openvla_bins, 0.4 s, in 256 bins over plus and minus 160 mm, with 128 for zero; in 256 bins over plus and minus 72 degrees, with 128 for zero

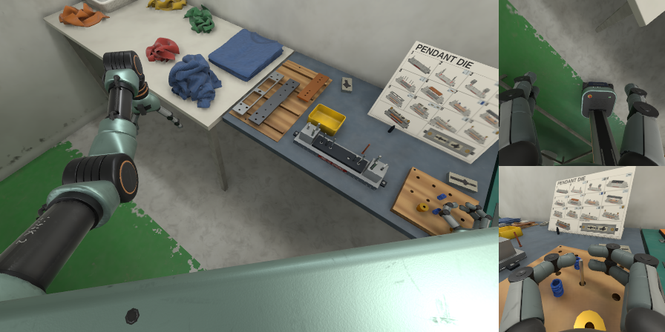R 662 118 693, 18 -83 53, 98 15 -9, 15, tips 0 -17 129, 12 16 130, -12 16 130. L -319 -135 760, 0 50 86, 99 -12 7, 126, tips 0 75 145, 12 -74 147, -12 -74 147. Base. Camera 736, 0 -50 -87

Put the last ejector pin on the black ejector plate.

128 135 140 128 128 128 31 128 128 128 128 128 128 128 128 128 128 128 128 128 128 128 255 128 128 128 128 128 128 128 128 128 128 128 128
